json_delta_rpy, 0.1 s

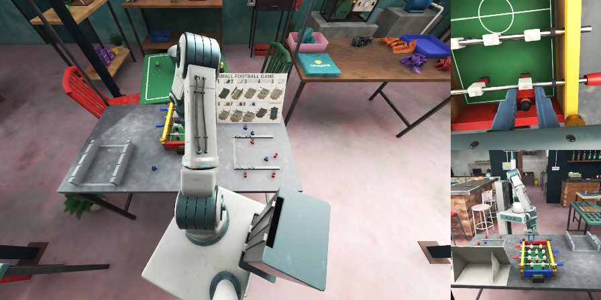R 378 -399 110, 0 0 -100, -92 -40 0, 22. Base. Head -67 56. Camera -49 84 811, 22 -51 -83, -92 -39 0

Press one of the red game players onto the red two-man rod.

{"arm": {"position": {"x": -0.1, "y": 0.4, "z": -1.4}, "grip": 0.10}}
